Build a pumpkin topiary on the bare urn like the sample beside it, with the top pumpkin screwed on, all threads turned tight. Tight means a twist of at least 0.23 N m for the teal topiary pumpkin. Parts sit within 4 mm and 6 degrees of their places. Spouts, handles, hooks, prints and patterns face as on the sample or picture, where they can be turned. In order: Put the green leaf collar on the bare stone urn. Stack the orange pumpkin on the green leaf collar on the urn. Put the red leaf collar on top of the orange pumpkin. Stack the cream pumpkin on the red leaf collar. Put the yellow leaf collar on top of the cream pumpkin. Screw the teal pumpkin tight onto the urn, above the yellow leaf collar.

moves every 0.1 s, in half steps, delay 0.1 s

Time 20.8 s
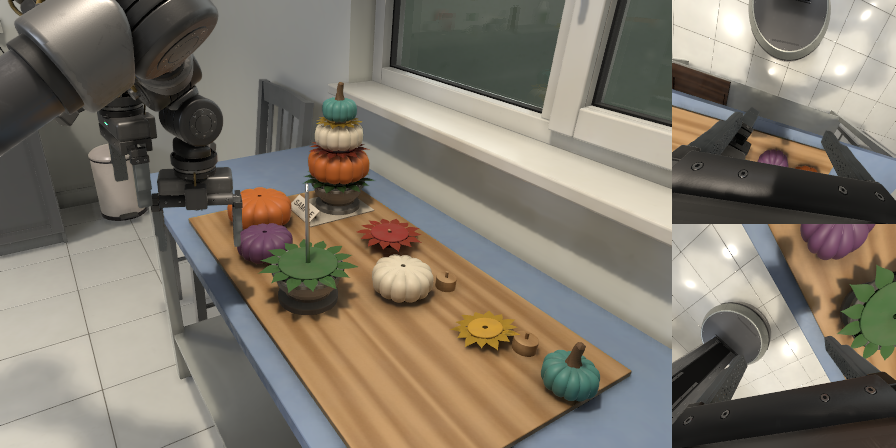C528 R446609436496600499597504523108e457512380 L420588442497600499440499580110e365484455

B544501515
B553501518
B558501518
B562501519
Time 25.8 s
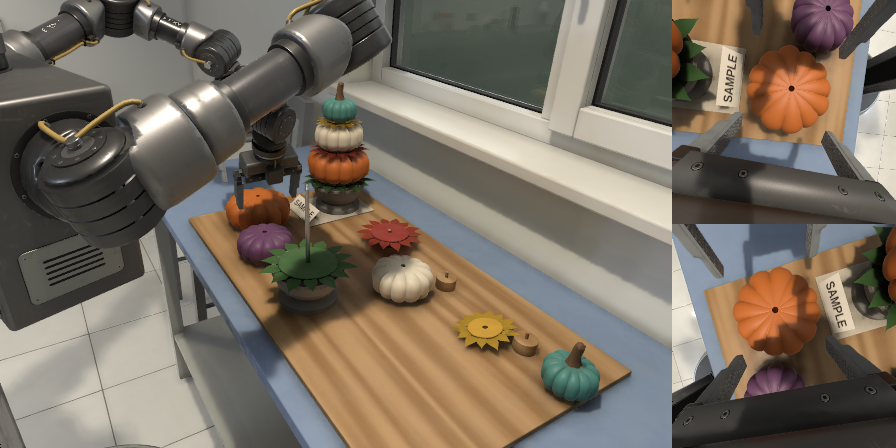C528 R464621504488594533590496544110e505524438 L452620531514594469410499457110e383528546

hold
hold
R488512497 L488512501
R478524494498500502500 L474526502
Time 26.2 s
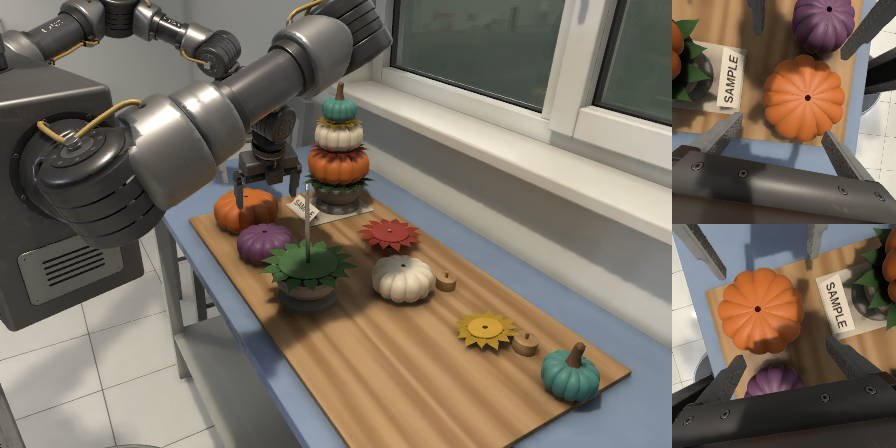C528 R464621504488594533590496544110e505524438 L452620531515594469410500457110e383528546

R469540491496500504500 L462540503
R469548491496502504500 L460550502
R478554494498502504500 L472554500e480546520
R490548501 L490550497e493550515
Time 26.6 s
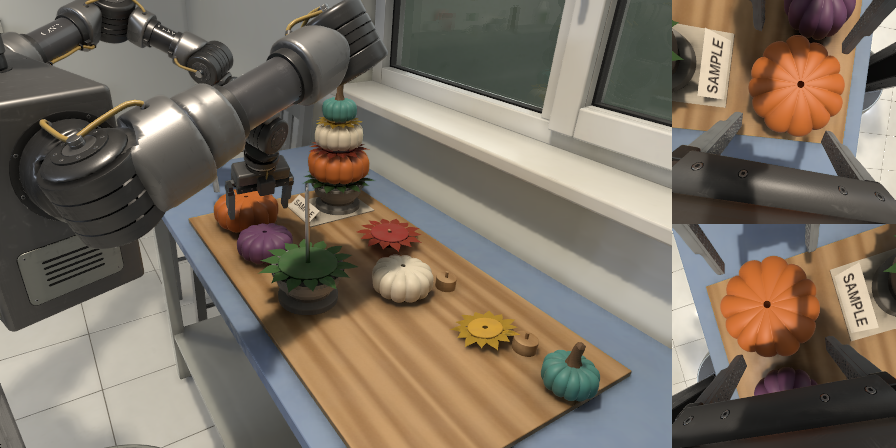C528 R459628503486594531590499544110e503529441 L445627532515594469410500457110e378532549

R497534506 L503538492e501534508
R497520510 L507522489e510512499
Le506504499
R498502502
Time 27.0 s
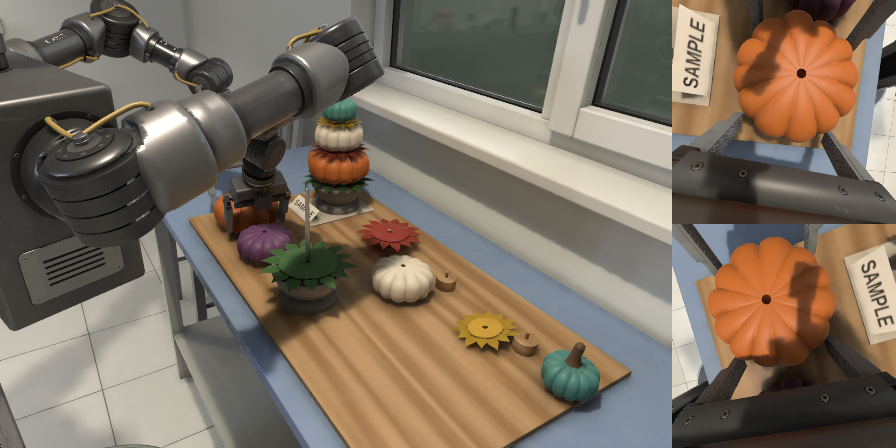C528 R457636504485594531590500543110e503536444 L445636530515594469410500457110e379539551

hold
R500500500500500500489 L500500500500500500489
hold
hold
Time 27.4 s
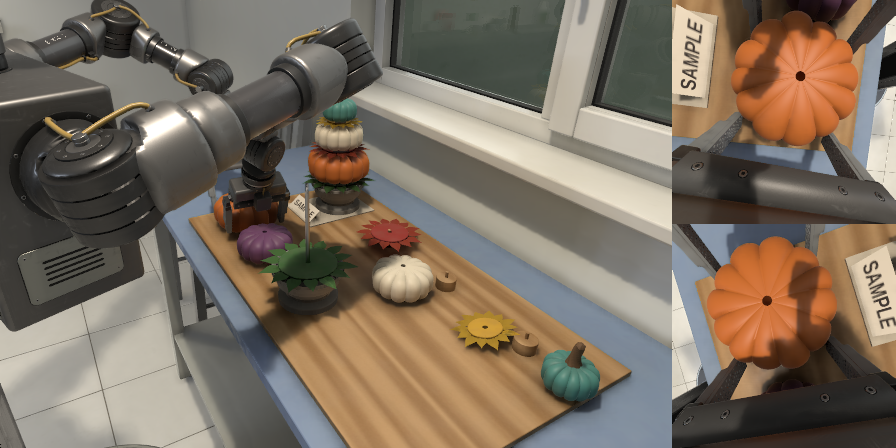C528 R457636504485594531590500543110e503536444 L445636530515594469410500457110e379539551

hold
R495496508
hold
hold
